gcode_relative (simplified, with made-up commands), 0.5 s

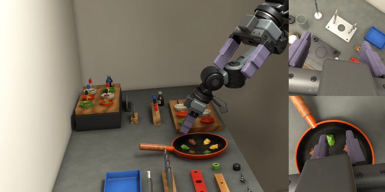R 471 -113 79, 47 -15 -87, -29 -96 1, 35. L 462 384 420, 67 22 -71, 31 -95 0, 94. Base. Camera 792 1320 673, -12 -95 -30, -99 15 -7

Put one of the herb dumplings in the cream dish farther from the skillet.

T1 G91 G1 X4.6 Y19.5 Z-20.3 A-0.3 B-1.3 C-1.2 S34.8
